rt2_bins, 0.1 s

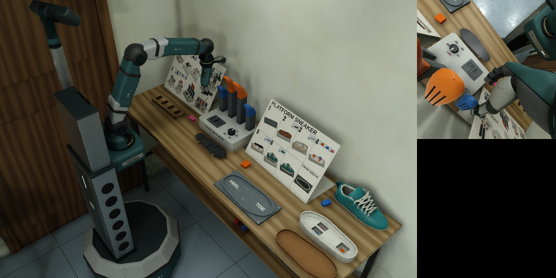R 590 -62 241, 61 6 -79, -79 -8 -61, 71, tips 15 4 125, 22 89 125, 4 90 125. Base. Camera -479 -1397 1370, 46 60 -66, 78 -62 -2

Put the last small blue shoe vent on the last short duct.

0 111 128 130 128 128 127 66 128 128 128 128 128 128 128 128 128 128 128 128
